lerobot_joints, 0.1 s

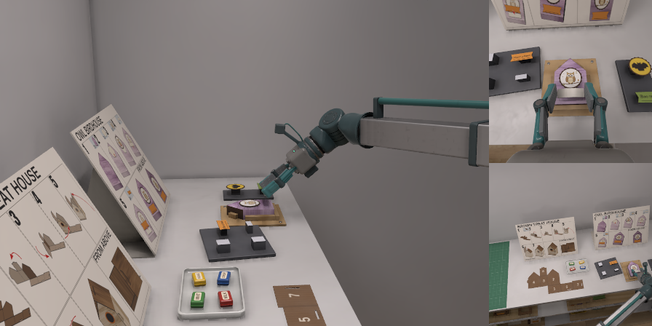R joints -30 86 272 257 46 -65 108, 898 673 75, -1 75 -66, 100 1 0, 49. Torso joints 623. Camera -326 796 442, 97 -5 -24, -6 -100 0
{"j1.pos": -30.5, "j2.pos": 86.0, "j3.pos": 272.4, "j4.pos": 257.2, "j5.pos": 46.3, "j6.pos": -65.4, "j7.pos": 107.6, "grip.pos": 51, "t1.pos": 622.9}

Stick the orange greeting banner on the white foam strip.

{"j1.pos": -30.5, "j2.pos": 85.2, "j3.pos": 271.9, "j4.pos": 256.7, "j5.pos": 46.5, "j6.pos": -64.6, "j7.pos": 107.1, "grip.pos": 51, "t1.pos": 622.9}
